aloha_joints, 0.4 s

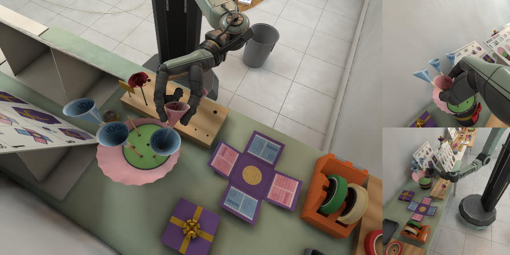R joints -30 12 74 -81 -65 153, 712 117 967, 91 0 -40, 12 -96 26, 12, tips 19 34 149, 20 79 150, 8 52 89, -13 48 79. Torso joints 749. Camera 944 165 1369, -46 -2 -89, -11 99 4
[-0.520, 0.212, 1.287, -1.419, -1.137, 2.673, 0.10, 0.019, 0.034, 0.149, 0.020, 0.079, 0.150, 0.008, 0.052, 0.089, -0.013, 0.048, 0.079, 0.749]

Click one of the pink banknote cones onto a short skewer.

[-0.625, 0.114, 1.468, -1.363, -1.232, 2.448, 0.00, 0.020, 0.042, 0.147, 0.021, 0.071, 0.148, 0.008, 0.052, 0.085, -0.013, 0.048, 0.075, 0.749]
